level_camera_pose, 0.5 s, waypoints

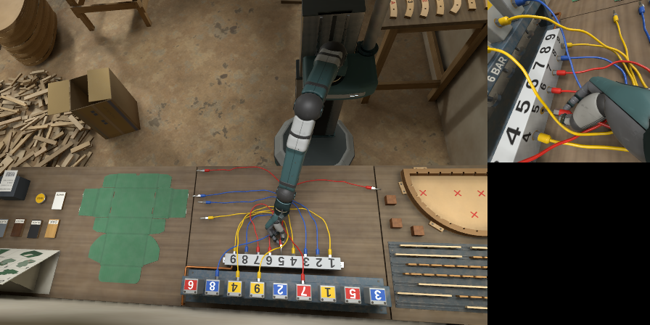R -28 1348 176, 32 54 -77, -83 56 4, 1, tips 15 36 124, 16 59 126, 7 45 63. Base. Camera 1388, -13 92 37, 99 14 0
R493837294532554423417556504001t500500500i500500500m500500500 B500500500

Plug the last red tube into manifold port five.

R493837292532554423417556504000t501512496i502487496m500500499 B500500499
